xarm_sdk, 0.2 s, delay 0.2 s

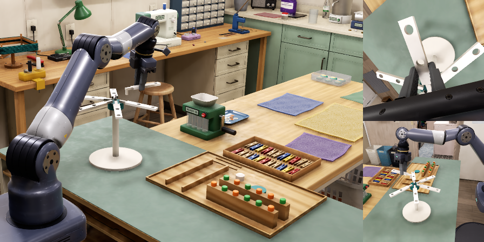R 663 216 287, 3 19 -98, -21 -96 -19, 23. Base. Camera -689 -1161 869, 71 61 -35, 66 -75 4
arm.set_servo_cartesian([662.6, 215.7, 287.4, -168.8, 0.6, -12.2])
arm.set_gripper_position(174)
base.move(0.0, 0.0, 0.0)

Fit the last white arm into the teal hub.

arm.set_servo_cartesian([654.9, 245.9, 272.0, -168.1, 0.6, -7.3])
arm.set_gripper_position(0)
base.move(0.0, -0.1, 0.0)
